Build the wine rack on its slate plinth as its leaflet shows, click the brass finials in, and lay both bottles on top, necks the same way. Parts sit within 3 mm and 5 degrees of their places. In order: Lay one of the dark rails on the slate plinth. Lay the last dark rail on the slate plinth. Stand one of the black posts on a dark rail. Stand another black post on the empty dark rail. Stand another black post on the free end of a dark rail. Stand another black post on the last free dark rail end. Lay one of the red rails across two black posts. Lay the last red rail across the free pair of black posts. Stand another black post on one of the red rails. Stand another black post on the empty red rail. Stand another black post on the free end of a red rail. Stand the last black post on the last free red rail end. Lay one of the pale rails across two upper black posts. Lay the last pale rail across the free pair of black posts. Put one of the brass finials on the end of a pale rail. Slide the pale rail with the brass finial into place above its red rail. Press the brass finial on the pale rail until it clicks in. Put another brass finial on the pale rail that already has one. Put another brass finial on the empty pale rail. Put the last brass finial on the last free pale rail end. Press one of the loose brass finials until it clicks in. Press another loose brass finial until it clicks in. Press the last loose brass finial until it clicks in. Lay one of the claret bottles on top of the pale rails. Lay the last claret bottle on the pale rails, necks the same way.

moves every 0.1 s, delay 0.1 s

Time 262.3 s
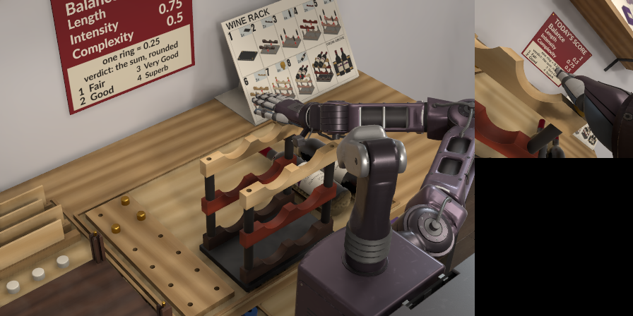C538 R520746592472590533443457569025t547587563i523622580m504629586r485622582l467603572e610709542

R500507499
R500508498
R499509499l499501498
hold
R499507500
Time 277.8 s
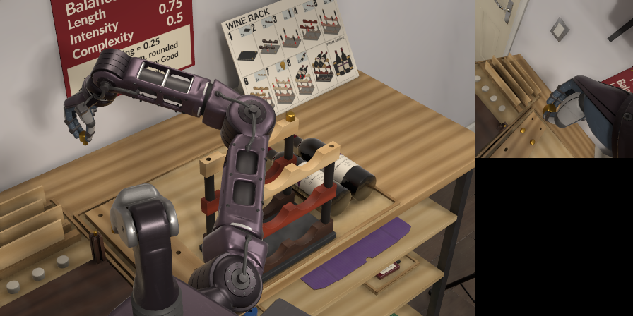C538 R422718551500600500422500562013t513526604i520550605m505552606r491536547l482535543e503692520

B500508462
B500511448
B501512437
B501513429
B501514425
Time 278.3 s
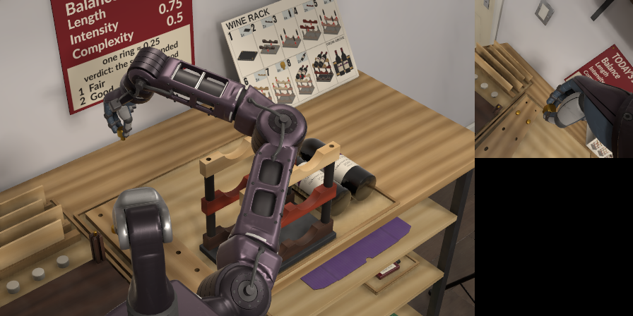C538 R447718555500600500435500576013t513526604i520550605m505552606r491536547l482535543e520692510

B501515424
B501514429
B500513435
B500510447
B500507461
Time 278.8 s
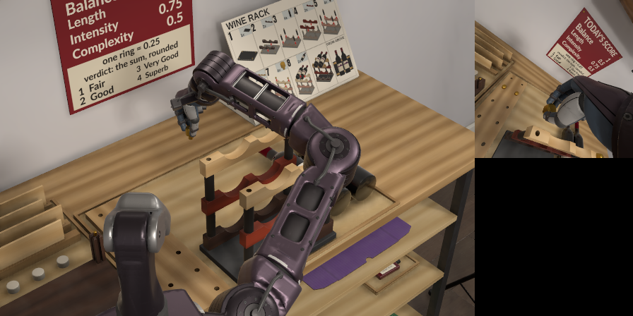C538 R479718554500600500455500589013t513526604i520550605m505552606r491536547l482535543e540692493

B501504477
hold
hold
hold
hold
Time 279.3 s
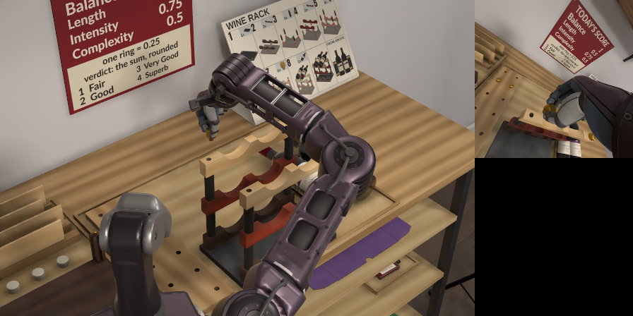C538 R484718554500600500458500591013t513526604i520550605m505552606r491536547l482535543e542692490

hold
R496505497
R494511497
R494519497500499500500
R496522498499499500500
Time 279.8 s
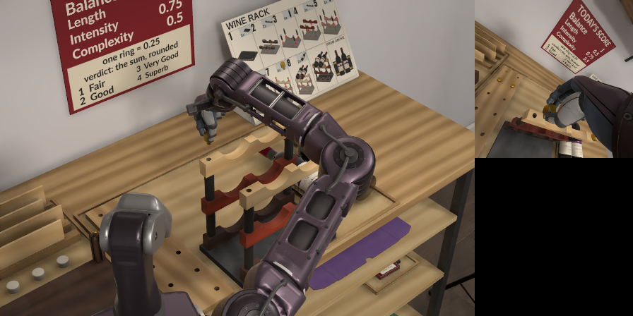C538 R483722553500600500458500591013t513526604i520550605m505552606r491536547l482535543e543693490

R497520498
R498513498
R499506498
hold
hold
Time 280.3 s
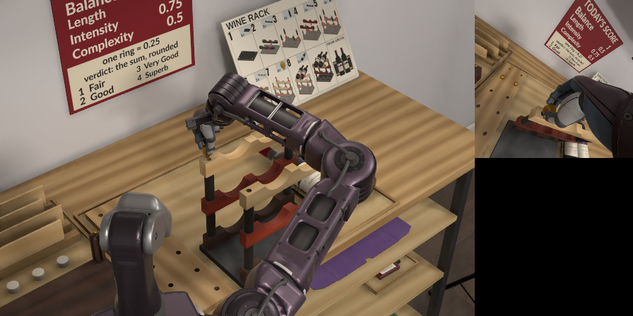C538 R482728553501600499458501591013t513526604i520550605m505552606r491536547l482535543e544696490

hold
hold
Rt500513496m500491496
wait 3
R500501499500500499500
R501503499
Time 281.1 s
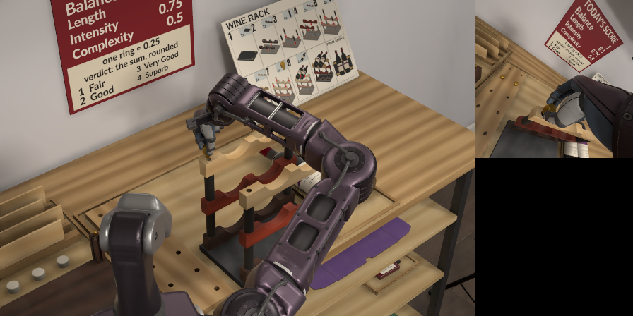C538 R482728553500600499458501591013t513526604i520550605m506552605r491536547l482535543e544696490

R500503499
R500502499
R499502499
R499502498
R499502498
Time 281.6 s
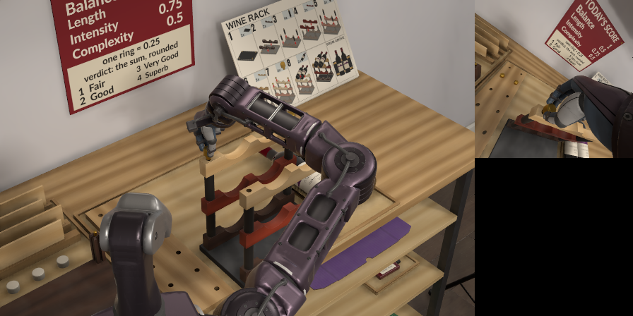C538 R483730553501600499458501591013t513526604i520550605m506552605r491536547l482535543e544696490

R499502499
R499503499
R499504499
R499504499
R499503499
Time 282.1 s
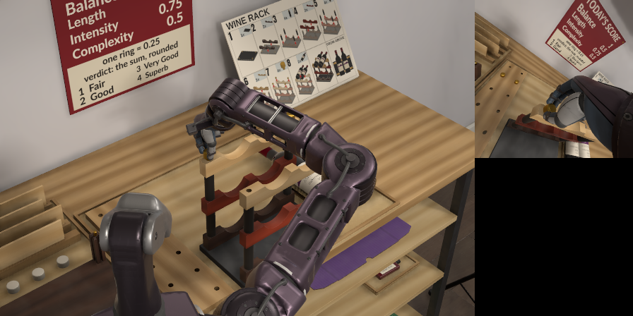C538 R482731553501600499457501591013t513526604i520550605m506552605r491536547l482535543e544697491

hold
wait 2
Rt500507498i500497499m499496498
R499498499500499500500t500501500i500500501m500499500
Rt500498500i500502500m500502500
R499497499t500496500i500504500m501504500
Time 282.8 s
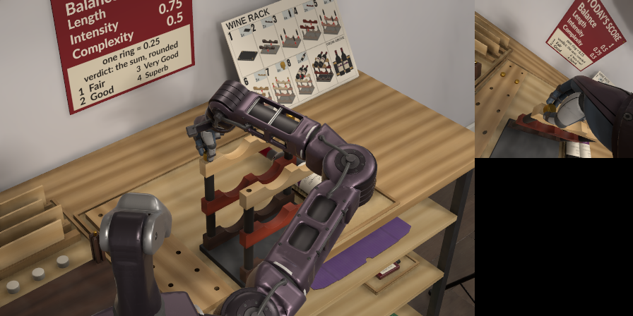C538 R482732553501600499457501590015t513525604i520551606m506553606r491536547l482535543e544697491

R499491498t500491499i500510499m500510499r500500501l500500501
R499483498t500491500i500510500r500497503l500499504
R497476499t500495500r500498505
R493476500500501500500m500502500r500499503
R484487502500502500500r500500502l501498503
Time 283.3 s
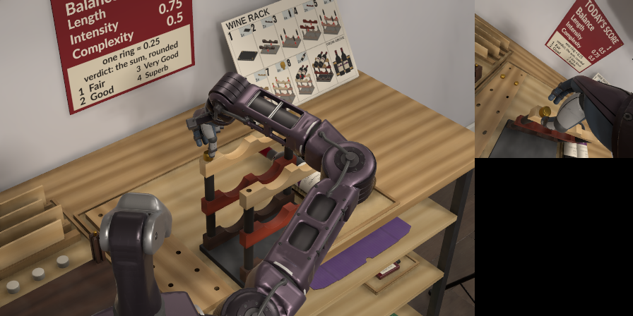C538 R482725553501600499457501590034t513516604i520562605m506563605r492534551l482534546e542694491

R476503504501504500500r500500502l501499503
R467522507501505500500e478497512
R463535508500505500500r500500502e474501515
R459543508500505500500r500500502l500500501e470505517
R459546508500506500500
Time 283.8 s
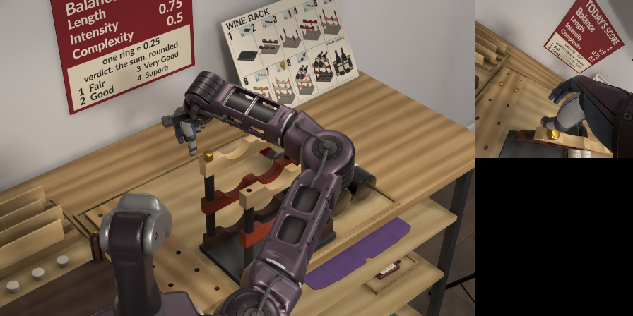C538 R469732556501600499463501593033t513516604i520562605m506563605r492534554l482533549e531694497

R459546508501506500500r500500502
R460545508501506500500
R459544507501505501500
R459544507501505501500
R459545507501506501500
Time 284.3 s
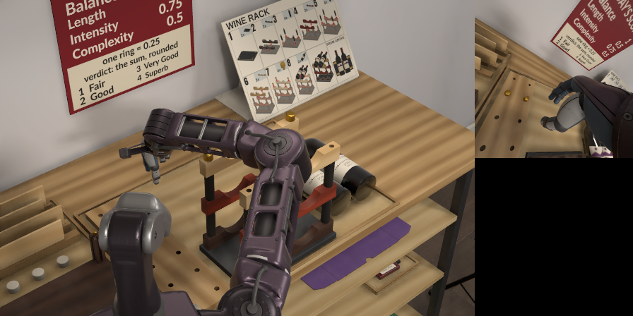C538 R449754560501600499472501596033t513516604i520562605m506563605r492533556l482533550e511701505

R460545508501506500500
R461545507501506500500
R463545507501505500500
R471542505501504501500
R480537504
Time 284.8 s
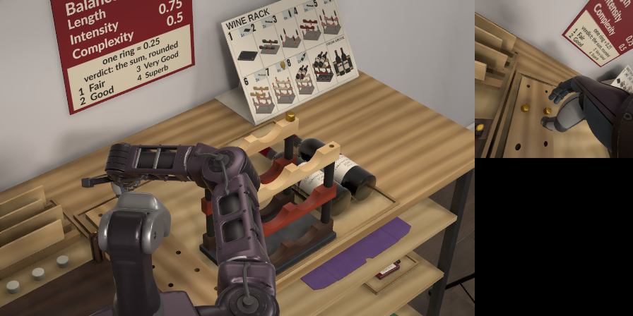C538 R430777564501600500481500598033t513516604i520562605m506563605r492534556l482533550e489715507

R490528502501502500500
R496519500
R499510499
hold
hold
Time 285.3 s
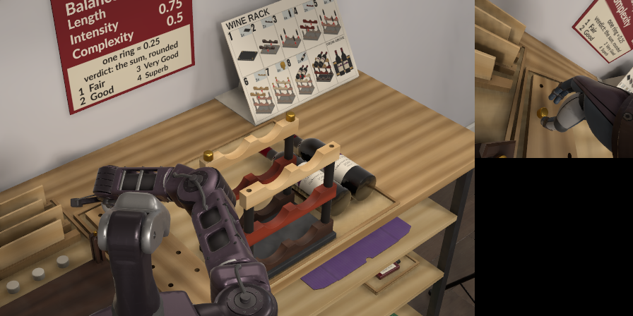C538 R426788565501600500483500599033t513516604i520562605m506563605r492534556l482533550e484722506

hold
hold
R500507499500500501500
R500514500t500504500i500496500m499495500
R500518500
R499514499t500504500i500495500m500495500
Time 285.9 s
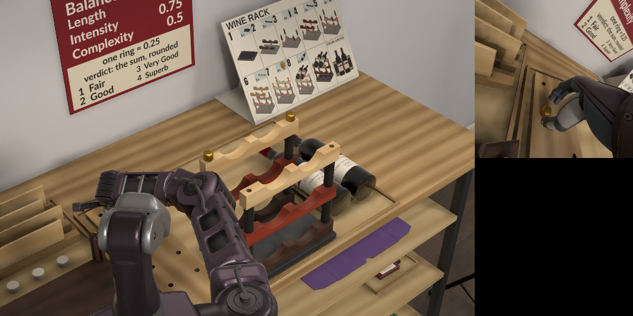C538 R427792566500600500483500599028t513519604i520559605m505559605r492534556l482533550e483725505

R500508498t500504500i500496500m500495500
R500502499500500500500i500496500m500496500
Rt500503500i500496500m500495500
Rt500504500i500495500m500495500
Ri500495500m500495500
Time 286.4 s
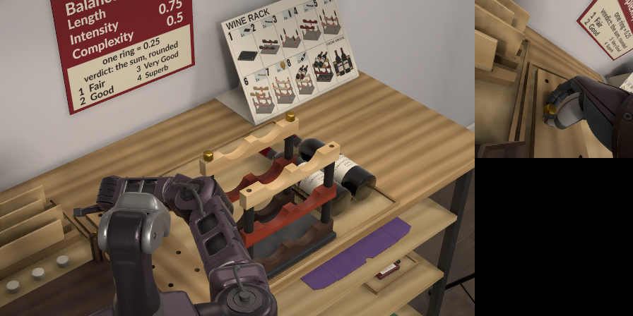C538 R427794566500600500483500599017t513523604i520553605m505553605r492534556l482533550e482726505

Rt500501500i500495500m500499500
Rt499499500i500495500m500501500
hold
Rt500507498i499498499m500496498r500500499
R500496498t501510498i499497498m500494498r500500497l501500498
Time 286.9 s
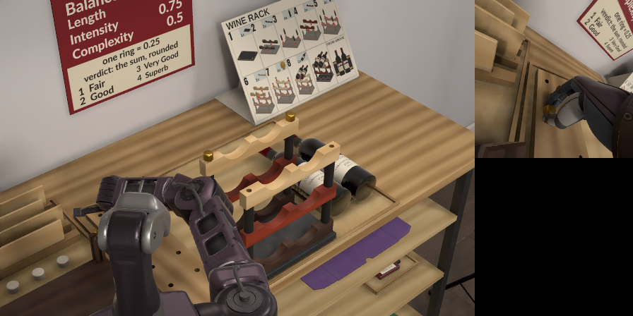C538 R427794566500600500483500599015t512523604i521549606m505553605r492533556l482533550e482726505

R500489498t501508499m500495499
R500477499t501508498
R500465499t500509498i499496499m500494498r500500498l500500498
R499454498t500511497i499495499r500500498
R500445499t501512496i499495498m499492496r500500498l500500498
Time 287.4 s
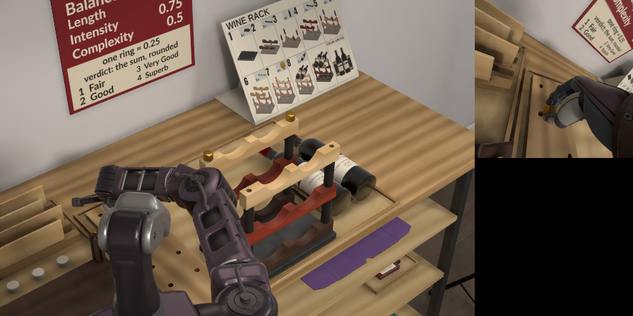C538 R427783566500600500483500599012t513525604i520548605m506552606r492533552l482533547e485719506

R500440499t501513496i499495498r500500498l501501498
R500439499t501514496m499491496r500500498e503466498
R501439498t500513496i499497499r500500498l500501498
R504439499r500501498
R513443498500501500500
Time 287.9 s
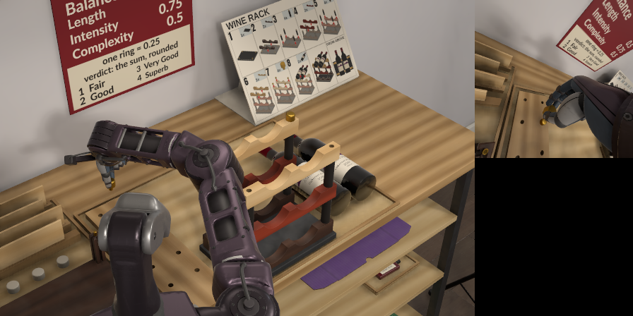C538 R427754566500600500483500599011t513526604i520547604m505552605r492533549l482534544e488703505

R524447498
R536455498500502500500
R546463498500503500500t499513496r500501499l500501499
R552471498500504499500
R555478497499504499500
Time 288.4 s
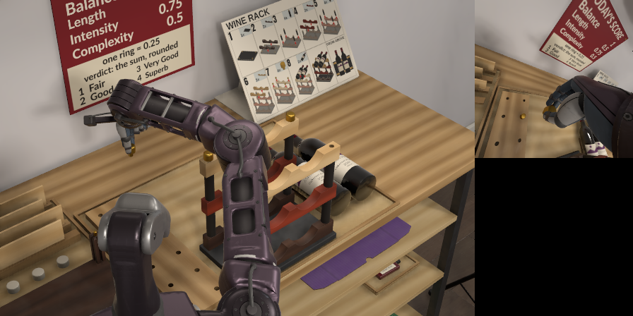C538 R445733566499600501487499599011t513526604i520547604m505552606r492535548l482535543e505693503

R557484497499504499500
R557488497500503500500i500498499m500490496r499501499
R559490498500503500500t498508498i500499500m500492497
R558490498500504500500i500500501e543500485
R559491498500504500500m500492496
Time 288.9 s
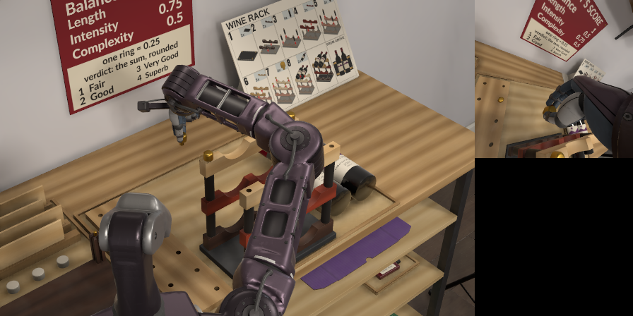C538 R474728565499600500493500600012t512525604i520547605m505552606r491536547l482535543e527692498

R558490497500504499500t499510497i500499499e537500482
R559490497500504499500e535500481
R558490497500504500500t500511497m500491496e532502481
R559490498500504500500t500512496
R559491498499504499500t500513496
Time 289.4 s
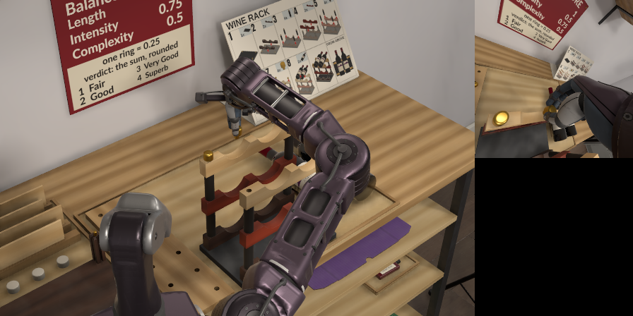C538 R502723565499600500499500600011t512525604i520547604m505552605r491536547l482535543e544693489

R559490498500504499500m499490496
R558491497500504499500i499498500m499489495
R558490497500504500500
R559490498500504500500
R554493498500503500500
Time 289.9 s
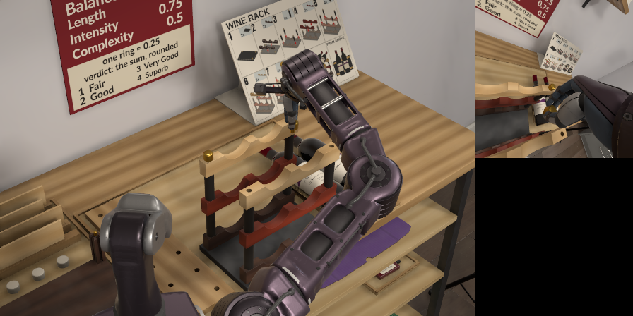C538 R531719564499600500506500600011t512526604i520547605m505552605r491536547l482535543e554698482

R547499498500503499500
R535509498
R522519499500502499500
R510523499
R503521499
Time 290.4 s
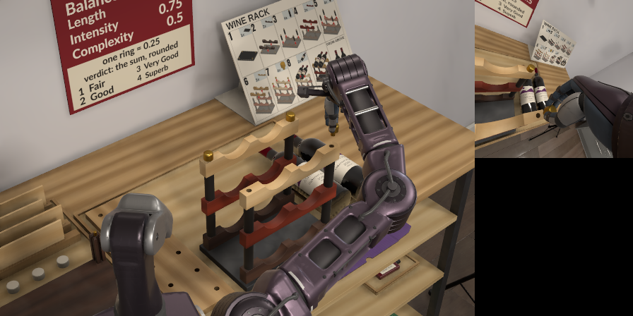C538 R547724564500600499509501600011t512526604i520547605m505552605r491536547l482535543e559703479

R499513499
hold
R498501499
hold
hold
hold
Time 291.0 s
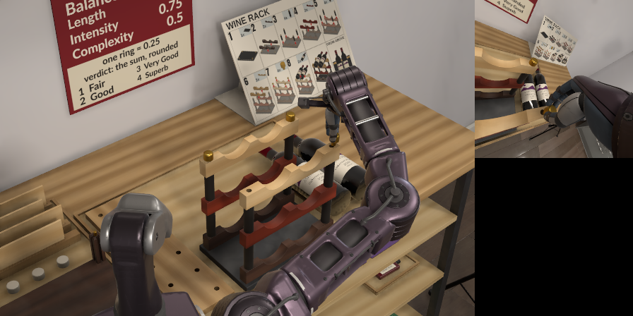C538 R547728564500600500509500600011t512526604i520547605m505552605r491536547l482535543e560705479

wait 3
R498501500
R497502500
R498503500
R499502499
R499502499
R499502499
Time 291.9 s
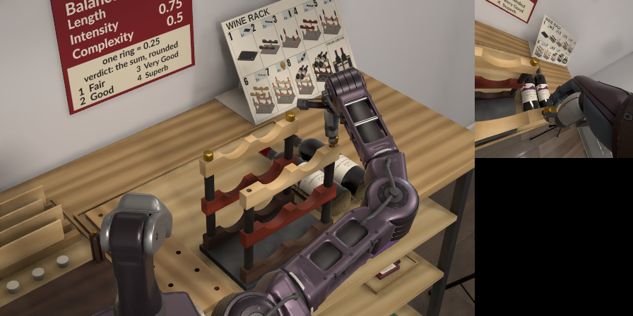C538 R547729565500600500509500600011t512526604i520547605m505552605r491536547l482535543e559705479

R499503499
R499499499
hold
R499497499
hold
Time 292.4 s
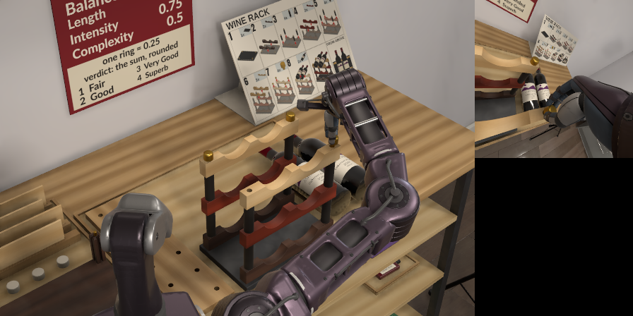C538 R547729565500600500509500600011t512526604i520547605m505552605r491536547l482535543e560705479

hold
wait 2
R499498499
R499496499
R499496499500500499500t499513496i500499500m500488494
hold
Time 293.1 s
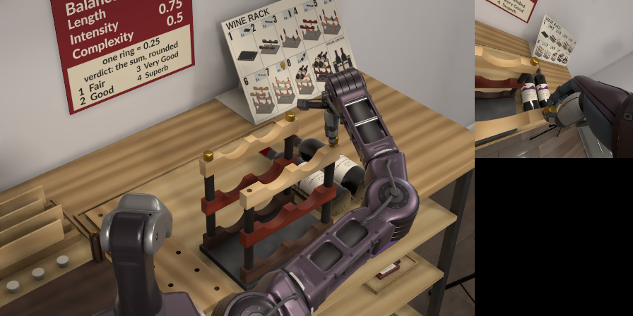C538 R547729565500600500509500600011t512526604i520547605m505552605r491536547l482535543e559705479

R498500500
R498501500
R499502499
R499502499
R499502499
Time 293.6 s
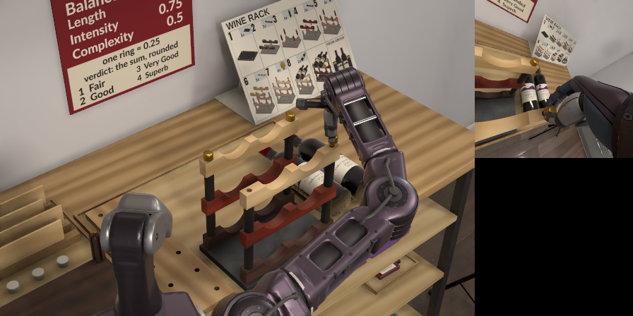C538 R547729565501600500509500600011t512526604i520547605m506552605r491536547l482535543e559705479

R499502499
R499503499
R499503499
R499504499
R499504499
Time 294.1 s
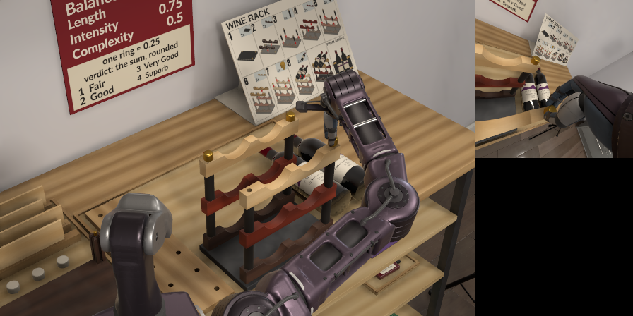C538 R547731565501600499509500600011t512526604i520547605m506552605r491536547l482535543e560706479

hold
hold
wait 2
Rt500511497m499490496
R500499499t500504499i500500499m500496499
Rt500499500i500501500m500501500
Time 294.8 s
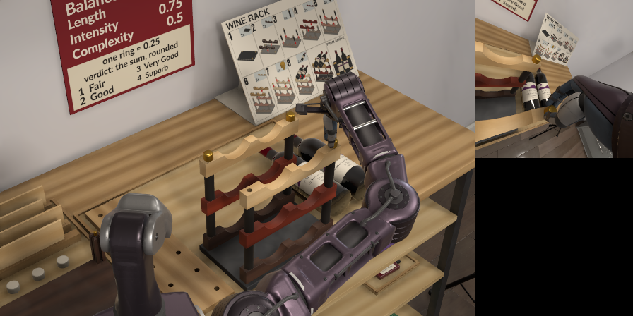C538 R547732565501600500509500600011t512525604i520547605m506552605r491536547l482535543e560706479

R499498499t500497500i500503500m500503500
R499492499t500496500i500505501m500505500
R498483499500499500500t500490500i500515501m500511500r500498502l500498502
R494476500t501493500i500513500m500508500r500498505l500498504
R486474500t501496500i500509500r500499504l500499503
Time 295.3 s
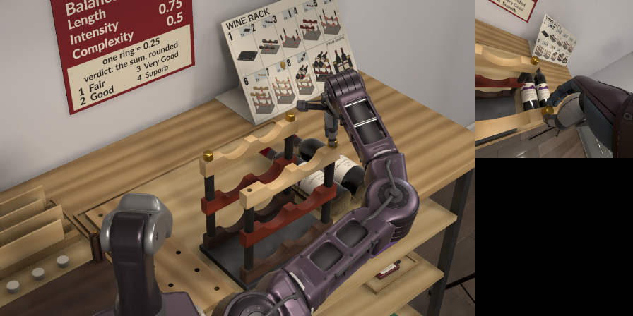C538 R547728565501600499509501600027t512518605i520556606m506560606r491535548l482534544e559704479

R472482502500498499500r500500503l501500502
R458492504500497499500r500500502l501500501
R447501506500496500500l501500501
R442505507500496501500r500500502l500500501
R439508507500496501500l500500501e479489515
